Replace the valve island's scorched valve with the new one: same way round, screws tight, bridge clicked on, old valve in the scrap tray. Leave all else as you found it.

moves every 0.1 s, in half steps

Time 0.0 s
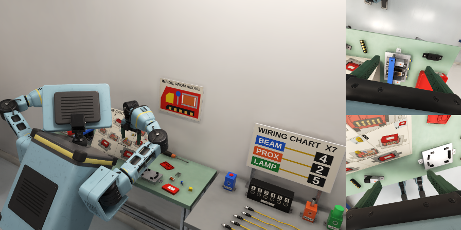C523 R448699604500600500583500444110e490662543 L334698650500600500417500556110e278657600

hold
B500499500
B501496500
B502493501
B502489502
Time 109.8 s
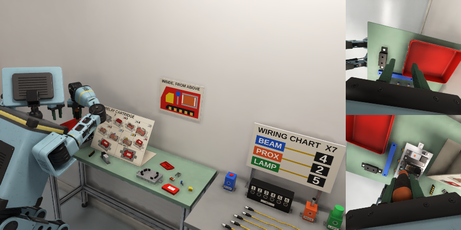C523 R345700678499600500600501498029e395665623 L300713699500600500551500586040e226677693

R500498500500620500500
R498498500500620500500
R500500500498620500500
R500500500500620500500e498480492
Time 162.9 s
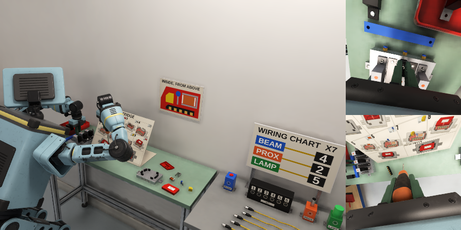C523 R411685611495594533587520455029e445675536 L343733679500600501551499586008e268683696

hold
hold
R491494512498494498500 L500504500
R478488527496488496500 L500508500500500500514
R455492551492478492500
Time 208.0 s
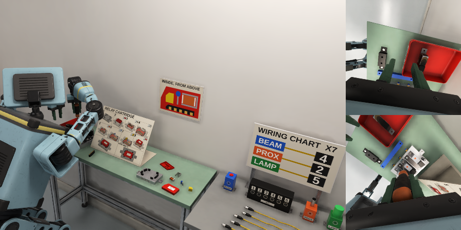C523 R345691678500600500590500543029e392660622 L301713699500600501551499586040e227679691

R500538502
R498524500500498500500
hold
hold
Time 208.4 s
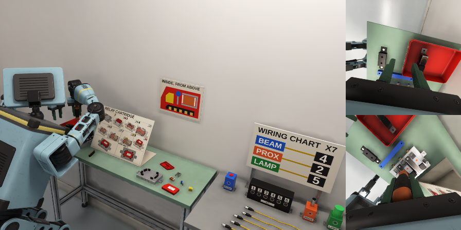C523 R345695678500600500589500546029e393663623 L301713699500600501551499586040e227679691

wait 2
R500508500
R498518500498500498500
R500522500
R500518500
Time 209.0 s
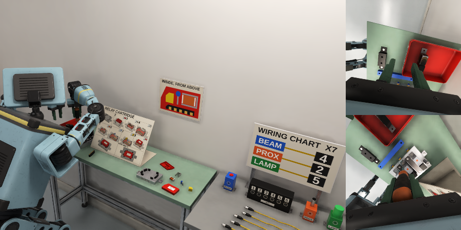C523 R345698678501600499589500546029e393664623 L301713699500600501551499586040e227679691

R500514500
R500512500500508500500
R500510500500548500500
R500510500498592500500
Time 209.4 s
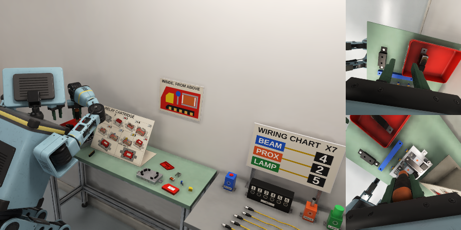C523 R344700679500600500595500532029e394665623 L301713699500600501551499586040e227679691

R500510500498614500500
R500508500500618500500
R500508500500616500500e502484492
R500508500500616502500e500482494
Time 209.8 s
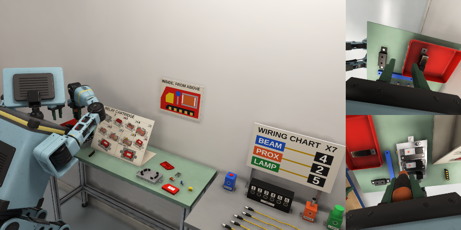C523 R345700679501600500586500450029e394662622 L301713699500600501551499586040e227679691

R500508500500618502500e500484494
R498508500500618500500e498486494
R498508502500618500500e496484494
R498508502502616500500
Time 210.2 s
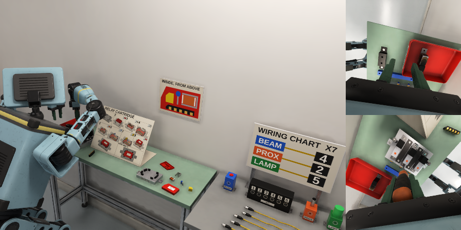C523 R345700678501600500516500401029e393658621 L301713699500600501551499586040e227679691

R498508502502616500500
R500508502502616500500
R500508502502618502500
R500508502504618500500e497476488
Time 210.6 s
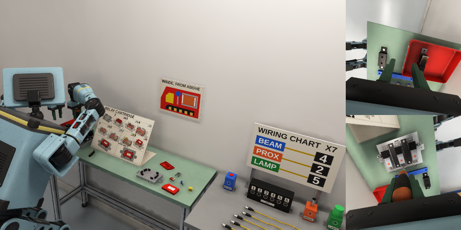C523 R345700678500600500436500424029e392655619 L301713699500600501551499586040e227679691

R500508504504618500500e491472487
R500508504502618498500
R500508504502618498500
R500508502502618498500
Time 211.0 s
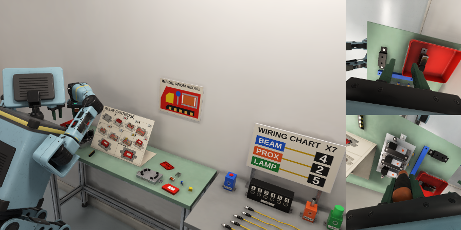C523 R344700678501600500400501500029e390649617 L301713699500600501551499586040e227679691

R500506502502618498500
R500506502502618498500e483472487
R502506502502618498500
R502506502502616498500
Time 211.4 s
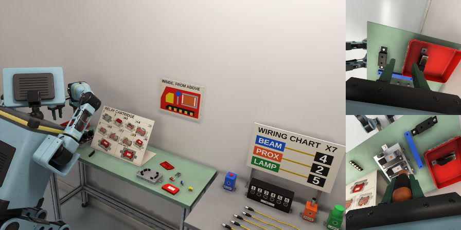C523 R344701678501600500437501577029e386644615 L301713699500600501551499586040e227679691

R502506502502616498500
R500506502502616498500e471472486
R500506502502618498500
R500506502502610498500
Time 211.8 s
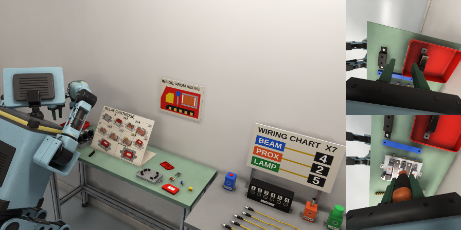C523 R344701678500600499518501598029e381639612 L301713699500600501551499586040e227679691

R502506502502570498500
R502506502502526498500
hold
hold
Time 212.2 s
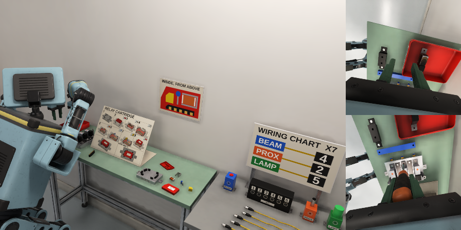C523 R344701678500600499547501588029e379637611 L301713699500600501551499586040e227679691

R500496502500500498500
R498486500500492498500e506506502
R498486500500450498500e535532516
R500494500500406500500e547544523
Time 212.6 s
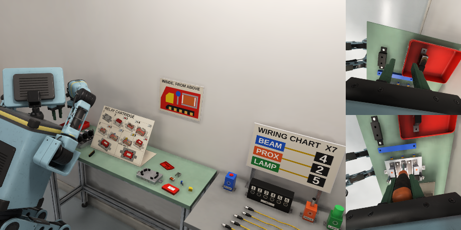C523 R344699678502600499533500595029e382640613 L301713699500600501551499586040e227679691

R504500502500386500500
R500500500500382500500
R498498500498382500500
R500498500498380500500
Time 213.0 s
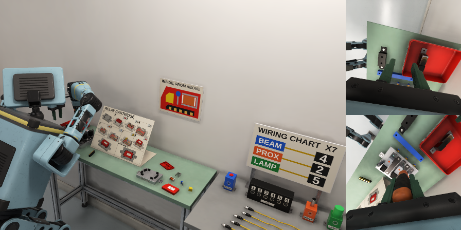C523 R344698678501600500439501580029e389648617 L301713699500600501551499586040e227679691

R502500500500380500500
R500500500500382500500
R500500500500382500500
R500500500500380500500
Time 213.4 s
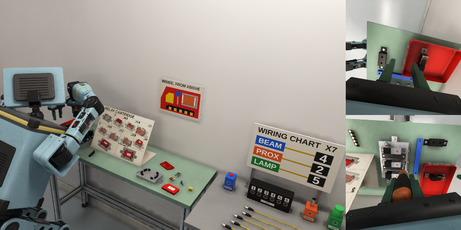C523 R344698678501600501401501514029e392652618 L301713699500600501551499586040e227679691

R500500500498380500500e506516506
R500500500498382500500
R500500500500380500500
R500500500500382500500
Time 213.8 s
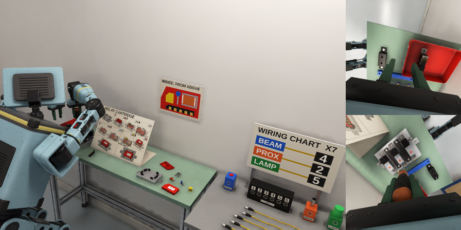C523 R345698678500600501435501424029e393658620 L301713699500600501551499586040e227679691

R500500500500382500500
R500500500500380500500
R500500500500380498500
R500500500498380498500
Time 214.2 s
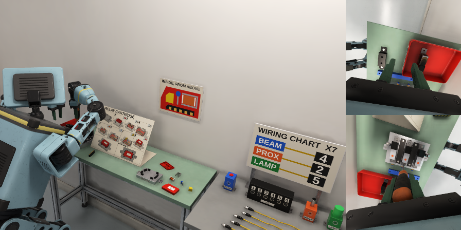C523 R345698679500600501508501400029e394661622 L301713699500600501551499586040e227679691

R500500500498382500500e498508504
R500500500498380500500
R502498498500380500500
R500500498500382500500
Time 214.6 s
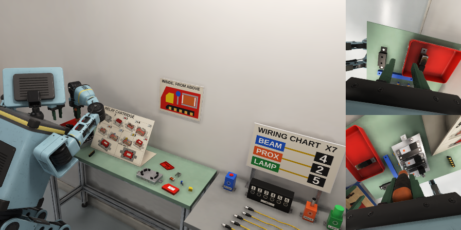C523 R345698678500600500583500444029e394664623 L301713699500600501551499586040e227679691

R502500500498380500500
R500500500498388500500
R500498500500430500500
R500500500500474500500
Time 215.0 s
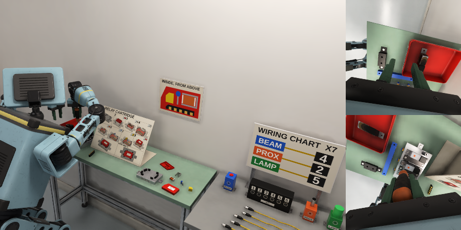C523 R345698678500600499599500515029e394666624 L301713699500600501551499586040e227679691

R500500500500496500500
hold
hold
R498500500e498490498
